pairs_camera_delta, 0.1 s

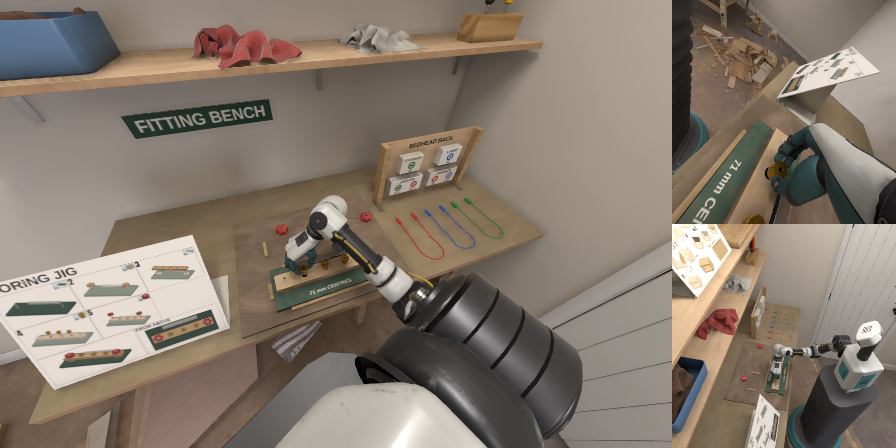R -103 136 699, 0 69 72, -93 26 -25, 17, tips 15 29 124, 24 60 126, 6 61 125, -10 42 56, -22 42 51. Base. Head -42 46. Camera 699, 0 -69 -72

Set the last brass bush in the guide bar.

position x=+1 y=+0 z=+0 rotation rx=+0.0 ry=+0.1 rz=+0.0 grip=-15 thumb thumb_x=+3 thumb_y=+25 thumb_z=-9 index index_x=-3 index_y=-14 index_z=-5 middle middle_x=+0 middle_y=-12 middle_z=-5 ring ring_x=+0 ring_y=+0 ring_z=+1 little little_x=+1 little_y=+0 little_z=+0 | base forward=+0 left=+0 turn_left=+0.0
